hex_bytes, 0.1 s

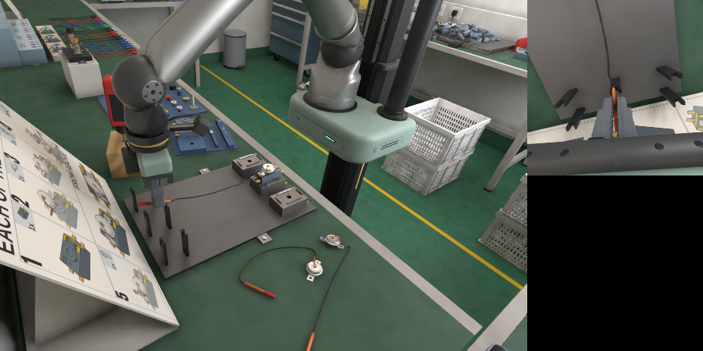R -164 417 466, 0 100 0, 43 0 -90, 5. Base. Camera 503, 5 60 80, 100 -8 0

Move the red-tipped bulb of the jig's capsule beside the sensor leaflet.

7FF7F57FF7F97F788CF44800800800
